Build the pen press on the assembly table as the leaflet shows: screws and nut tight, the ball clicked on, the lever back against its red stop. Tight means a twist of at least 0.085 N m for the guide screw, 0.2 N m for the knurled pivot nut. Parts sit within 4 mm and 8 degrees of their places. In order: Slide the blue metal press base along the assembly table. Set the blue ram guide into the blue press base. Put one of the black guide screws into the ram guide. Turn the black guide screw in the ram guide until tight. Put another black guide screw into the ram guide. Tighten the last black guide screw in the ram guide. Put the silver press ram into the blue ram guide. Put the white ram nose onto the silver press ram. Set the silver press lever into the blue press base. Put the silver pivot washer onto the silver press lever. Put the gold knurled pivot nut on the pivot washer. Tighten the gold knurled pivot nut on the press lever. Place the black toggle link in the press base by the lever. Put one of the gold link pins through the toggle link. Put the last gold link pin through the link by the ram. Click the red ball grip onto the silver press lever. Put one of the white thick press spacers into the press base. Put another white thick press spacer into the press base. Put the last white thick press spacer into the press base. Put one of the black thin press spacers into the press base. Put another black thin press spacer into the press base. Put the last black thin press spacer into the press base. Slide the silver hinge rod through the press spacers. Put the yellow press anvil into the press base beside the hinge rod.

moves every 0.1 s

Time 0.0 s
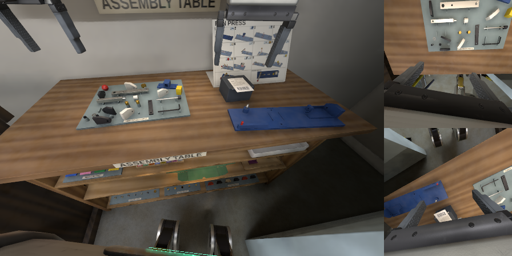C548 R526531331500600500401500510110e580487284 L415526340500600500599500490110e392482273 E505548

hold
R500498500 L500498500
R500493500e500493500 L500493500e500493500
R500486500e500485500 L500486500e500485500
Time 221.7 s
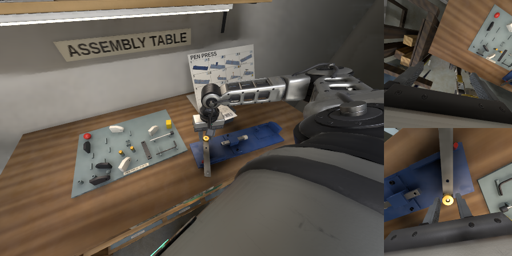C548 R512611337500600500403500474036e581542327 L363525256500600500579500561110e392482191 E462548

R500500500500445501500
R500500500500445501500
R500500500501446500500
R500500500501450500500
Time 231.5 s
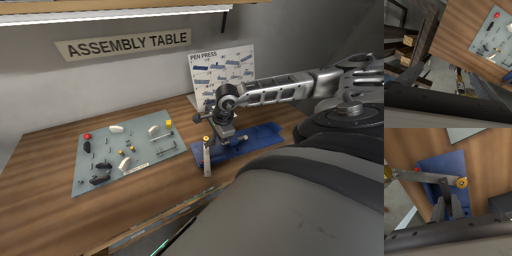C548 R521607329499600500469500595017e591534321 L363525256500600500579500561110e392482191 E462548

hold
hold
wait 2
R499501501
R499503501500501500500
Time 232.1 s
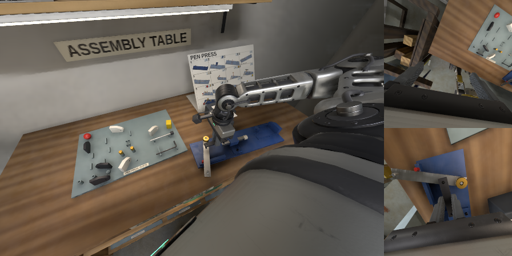C548 R521608330500600500469500595017e590534321 L363525256500600500579500561110e392482191 E462548

R499508500
R499511500
R500510500
R501506500
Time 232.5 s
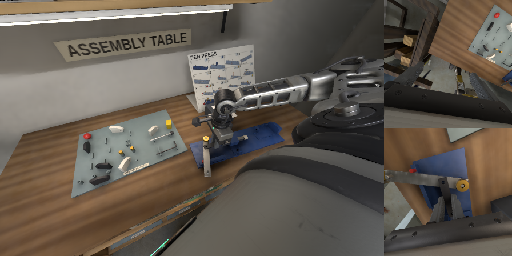C548 R521612330500600500470500595017e590536322 L363525256500600500579500561110e392482191 E462548

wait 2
R500500500
hold
R500500500500500500510
hold
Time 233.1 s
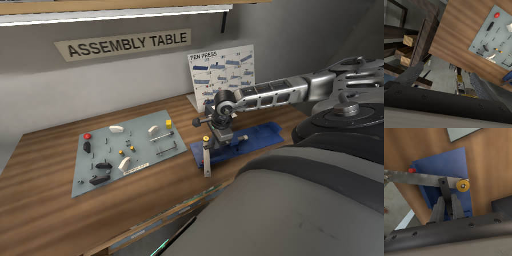C548 R521612330500600500470500595027e590536322 L363525256500600500579500561110e392482191 E462548

hold
hold
R500498500
R499487500
R495477500500500500511
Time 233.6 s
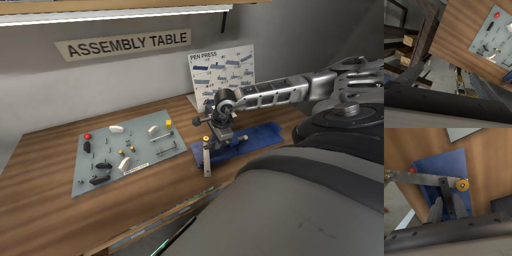C548 R521610330500600500470500595027e590536321 L363525256500600500579500561110e392482191 E462548

R478481499500499500500
R459490498500498500500
R448496499500498499500e453529529
R446499499500498499500
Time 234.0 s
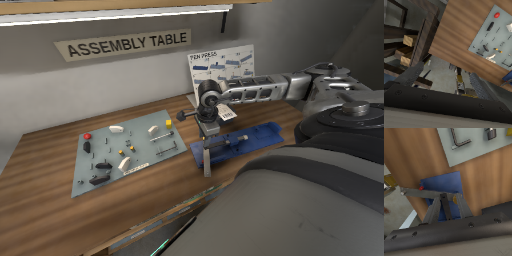C548 R505604329500600500468500595038e577544330 L363525256500600500579500561110e392482191 E462548

R446500498500497500500
R446500498500497501500
R446500498500498500500
R446500498500498500500
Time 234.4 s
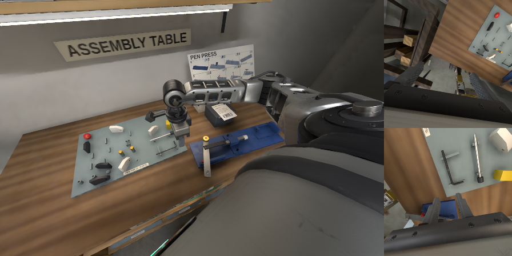C548 R481604329500600499465501593038e552552337 L363525256500600500579500561110e392482191 E462548

R446500498500497501500
R446500498501497501500
R446500498501498501500
R446500498500498500500
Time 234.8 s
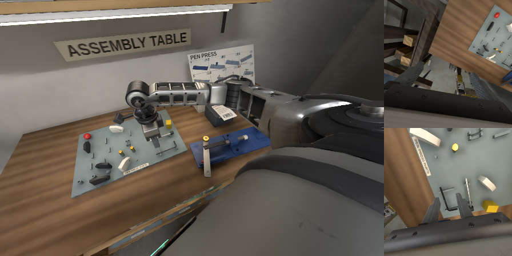C548 R457604328500600500461500592038e528555337 L363525256500600500579500561110e392482191 E462548

R447500499500497500500
R450501499
R461504499501498501500
R474507500
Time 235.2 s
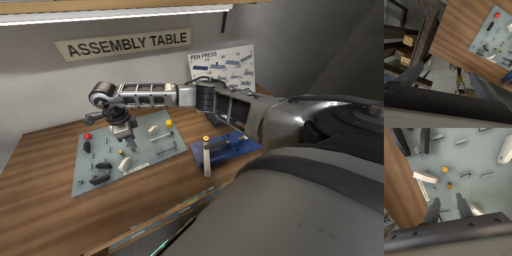C548 R436605328501600500458501591038e508553332 L363525256500600500579500561110e392482191 E462548

R487505501
hold
R500500500500500501500
hold
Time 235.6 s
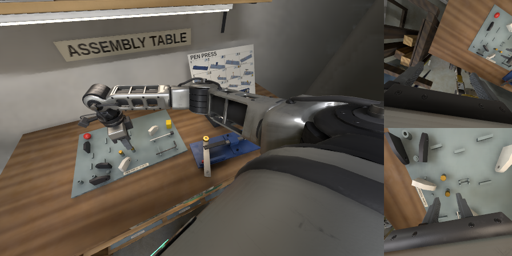C548 R433606328500600500457500591038e505553330 L363525256500600500579500561110e392482191 E462548

R500502500
R501510500
R502517499
R501519500
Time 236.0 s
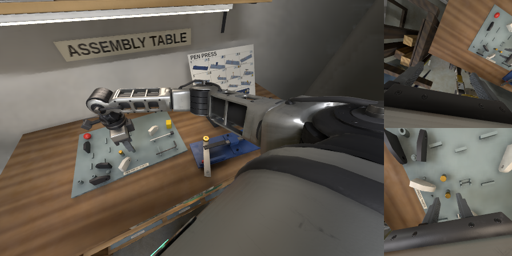C548 R433610328500600500457500591038e505555330 L363525256500600500579500561110e392482191 E462548

R500516500
R500510499
R500506500
hold
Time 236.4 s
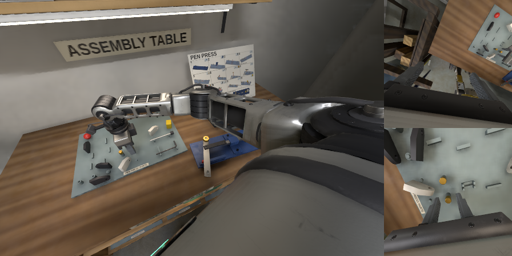C548 R433615328500600500458500591038e505557329 L363525256500600500579500561110e392482191 E462548

hold
R500500500500500501462
hold
hold
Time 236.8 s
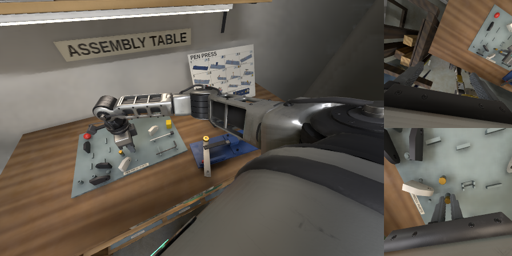C548 R433615328499600500458500591013e506557329 L363525256500600500579500561110e392482191 E462548

hold
R500498500
R500489500
R500479500
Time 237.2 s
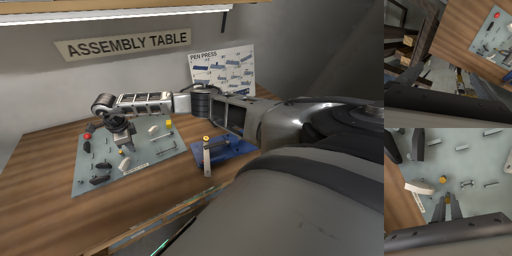C548 R433612328499600500457499591012e506556330 L363525256500600500579500561110e392482191 E462548

R504470500
R510466500
R528476500500501499500
R545489500499502499500
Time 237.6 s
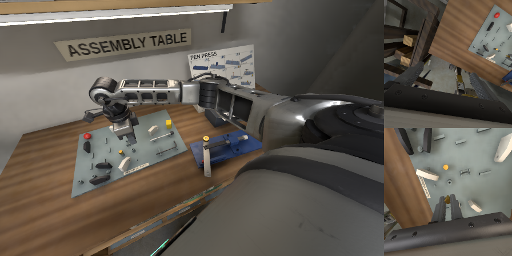C548 R442600328499600500458499591012e511552334 L363525256500600500579500561110e392482191 E462548

R554497500499503500500
R556500500499503500500
R556501499500502499500
R556501499500502499500
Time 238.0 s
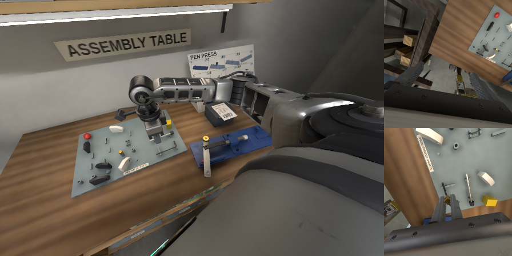C548 R466600327499600501462499592012e535553339 L363525256500600500579500561110e392482191 E462548

R556501500499503499500
R556501500499503499500
R555501500500503499500
R555501500500503499500
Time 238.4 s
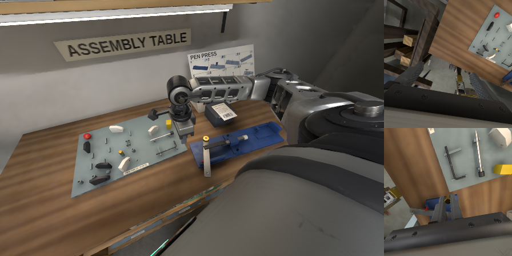C548 R491600327499600500466499594012e559549337 L363525256500600500579500561110e392482191 E462548

R554501499499503499500
R551501499499502500500
R538506500500501500500
R523511500
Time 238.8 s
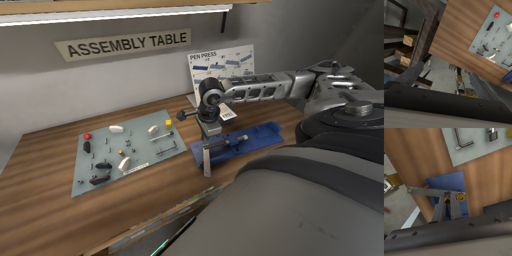C548 R510602327499600500469500595012e581541328 L363525256500600500579500561110e392482191 E462548

R510509500500501499500
hold
hold
hold
R499502501
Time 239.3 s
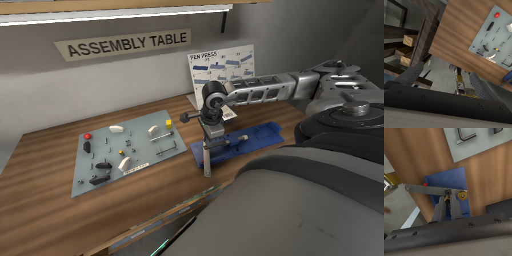C548 R511603326500600500469500595012e583540327 L363525256500600500579500561110e392482191 E462548

R499504501
R500506501
R500508500
R500508500
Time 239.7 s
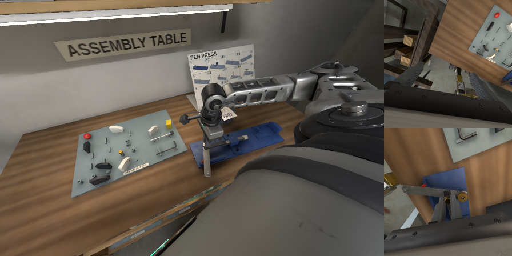C548 R511606327500600500469500595012e583541327 L363525256500600500579500561110e392482191 E462548

R500506500
R500505499
R500505499
hold
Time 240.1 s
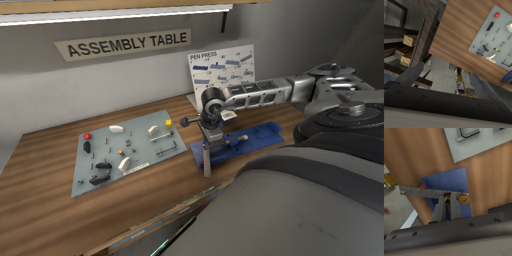C548 R511609327500600500469500595012e582542327 L363525256500600500579500561110e392482191 E462548

R500501500
hold
hold
R500504500
R500507500
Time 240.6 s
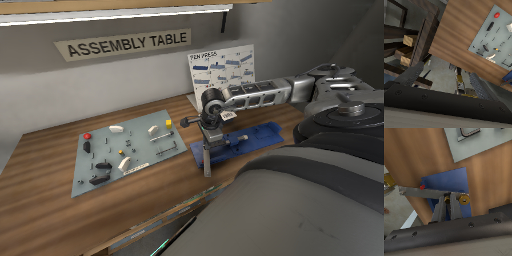C548 R511609327500600500469500595012e582542327 L363525256500600500579500561110e392482191 E462548

R499506500
hold
hold
R500500500500500500510
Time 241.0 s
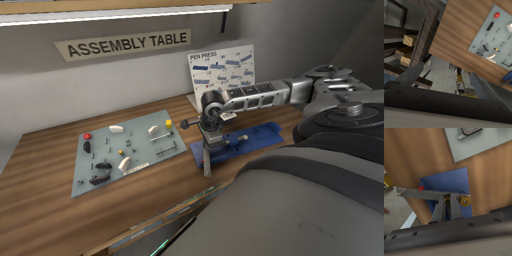C548 R511611327500600500469500595012e582543327 L363525256500600500579500561110e392482191 E462548

hold
hold
hold
R500498500
R499487500
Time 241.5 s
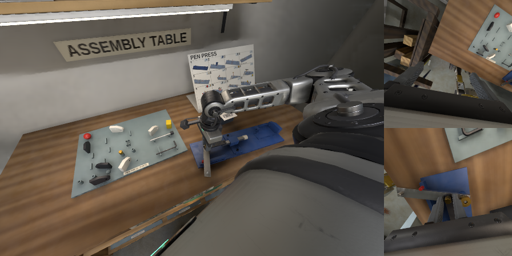C548 R511611327500600500469500595022e582543327 L363525256500600500579500561110e392482191 E462548

R494478500500501501516
R475484499500503500500
R456494498500505500500
R447499498500507500500
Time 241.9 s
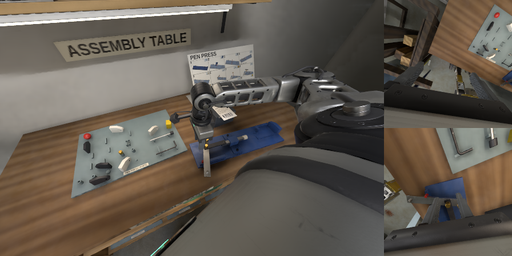C548 R501604326500600500473500596038e573547332 L363525256500600500579500561110e392482191 E462548

R446500497500507500500
R446500496500507500500
R446500497500507500500
R446500497500507500500
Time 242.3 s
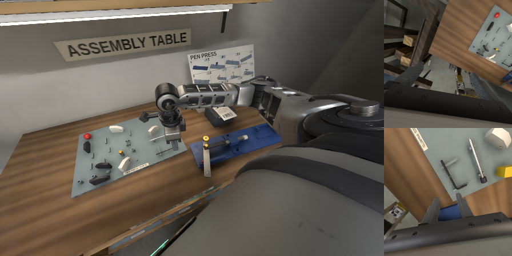C548 R477604325500600500484501599038e547556337 L363525256500600500579500561110e392482191 E462548

R447500497501507500500
R447500497501506501500
R447500497500506501500
R447500497500507501500
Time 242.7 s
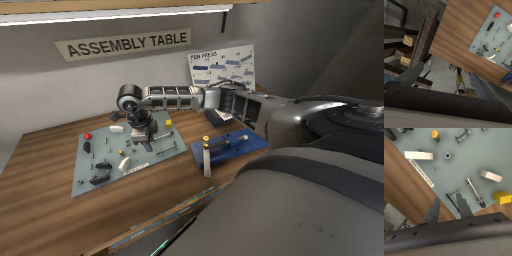C548 R453604324500600500495500600038e523558335 L363525256500600500579500561110e392482191 E462548

R446500498500507501500
R447500498501507501500
R450501498501506500500
R461504498500505500500
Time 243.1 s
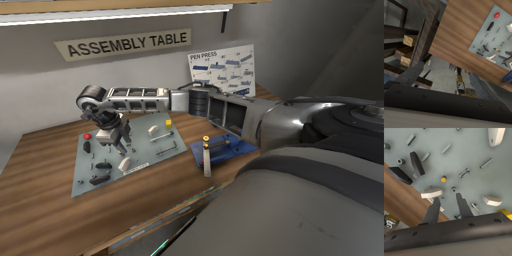C548 R430604323501600500505500600038e501555328 L363525256500600500579500561110e392482191 E462548

R474507499500503501500
R487506501
hold
hold
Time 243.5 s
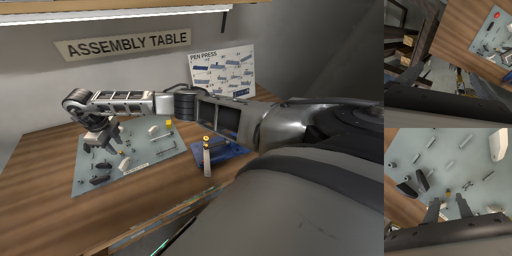C548 R423606323500600500508500600038e494554323 L363525256500600500579500561110e392482191 E462548

hold
R501509500
R501517500501501501500
R501519500
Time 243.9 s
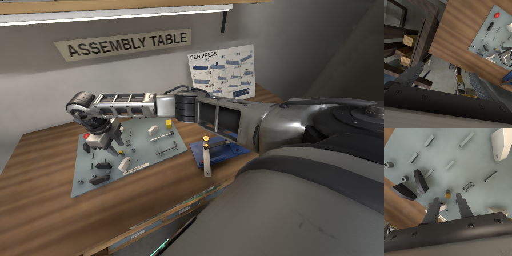C548 R423610323500600500508500600038e495555323 L363525256500600500579500561110e392482191 E462548

R500515500500500500500
R500510500
R500506500
hold
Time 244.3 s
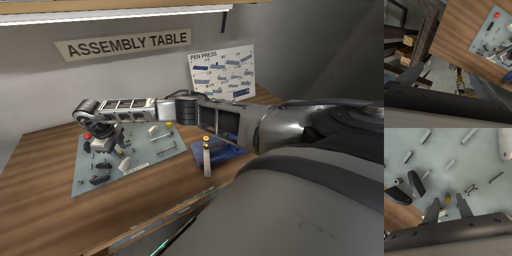C548 R423615323500600500508500600038e495557322 L363525256500600500579500561110e392482191 E462548

hold
R500499500500500500462
hold
hold
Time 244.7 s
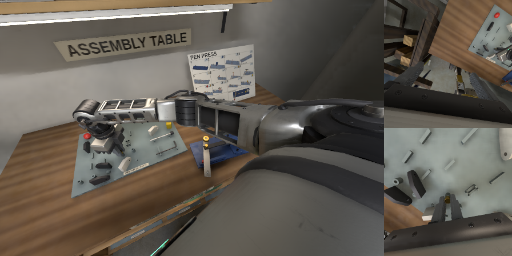C548 R423615323500600500508500600013e495557322 L363525256500600500579500561110e392482191 E462548

hold
R500499500
R500491500
R500480500
R502471500
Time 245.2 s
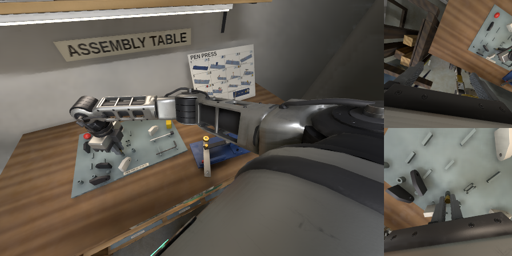C548 R423611323500600500508500600012e495556323 L363525256500600500579500561110e392482191 E462548

R507467501
R524476503500499500500
R541488505
R551496505500498500500
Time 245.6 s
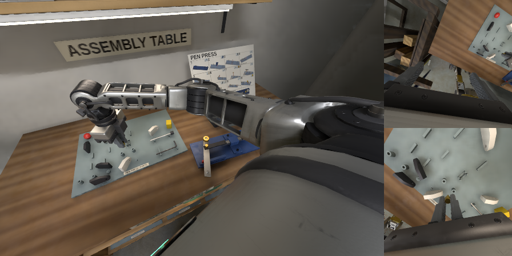C548 R433600324499600501508499600012e505553331 L363525256500600500579500561110e392482191 E462548

R553499505499498499500
R553501505499498499500
R553502505499498499500
R553502505500498499500
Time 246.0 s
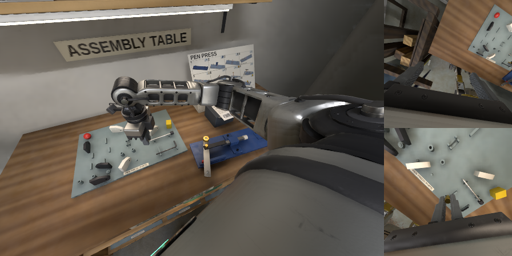C548 R456600326499600500504500600012e527555337 L363525256500600500579500561110e392482191 E462548

R553501506500498499500
R553501506
R554501505499498499500
R553501505
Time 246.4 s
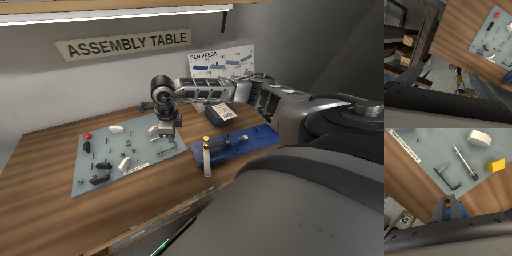C548 R480600328499600501502499600012e551553338 L363525256500600500579500561110e392482191 E462548

R552500505500498500500
R552500505500498500500
R553500505499498499500
R553500506499498499500
